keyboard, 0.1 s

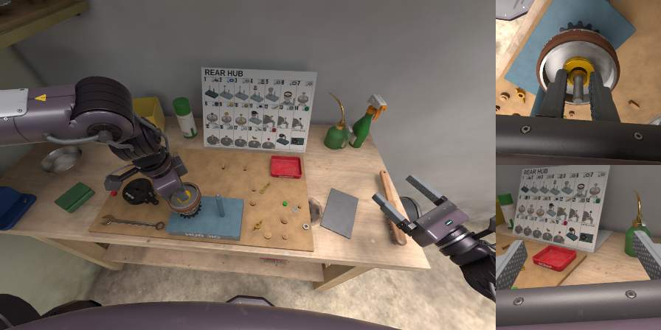R 359 409 258, -44 0 90, 90 0 44, 110. L -174 451 274, 13 99 7, -48 0 88, 22. Base. Camera 624, 0 78 63, 100 0 0

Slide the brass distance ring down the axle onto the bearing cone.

L> z6
